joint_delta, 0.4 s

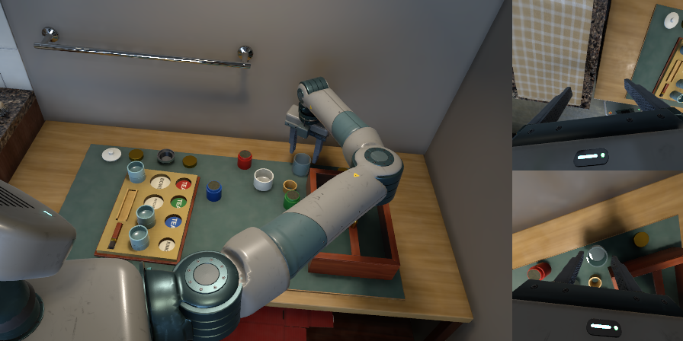R joints 85 68 -92 73 -96 78 -129, 627 -652 89, 10 -10 -99, -71 -71 0, 67. L joints 99 42 -83 90 -83 103 -131, 648 274 280, 0 0 -100, 0 -100 0, 128. Torso joints 687. Base. Camera -227 -185 1015, 64 -24 -73, -27 -96 8

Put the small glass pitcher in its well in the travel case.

R497499500502499497503500 B500500500
